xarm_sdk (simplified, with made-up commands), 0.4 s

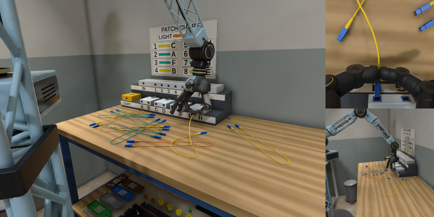R 465 -584 60, -3 13 -99, 77 64 6, 0, tips 0 -12 158, 30 101 173, 0 7 161, -30 101 173. Base. Camera -366 -271 347, 94 -19 -28, -21 -98 -4
arm.set_servo_cartesian([464.6, -584.1, 60.0, 176.7, -6.7, 130.1])
arm.set_gripper_position(0)
arm.move_thumb(0.0, -12.3, 158.3)
arm.move_index(30.3, 101.5, 172.8)
arm.move_middle(0.0, 7.4, 160.7)
arm.move_ring(-30.3, 101.4, 172.7)
base.move(0.0, 0.0, 0.0)

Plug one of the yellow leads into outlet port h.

arm.set_servo_cartesian([473.3, -594.7, 60.1, 176.7, -6.7, 130.1])
arm.set_gripper_position(3)
arm.move_thumb(0.0, 3.7, 147.3)
arm.move_index(30.3, 99.9, 173.4)
arm.move_middle(0.0, -17.6, 142.7)
arm.move_ring(-30.3, 99.2, 173.8)
